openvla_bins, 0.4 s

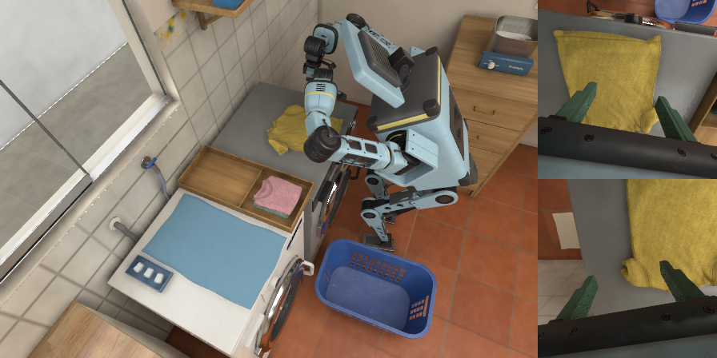R 203 -429 1508, 7 56 82, -24 81 -53, 89. L 216 -264 1390, 7 55 83, -53 72 -44, 84. Base. Camera 2023, -10 -57 -82

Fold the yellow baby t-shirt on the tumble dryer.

103 132 154 129 134 135 172 158 108 165 126 121 114 155 128 128 128
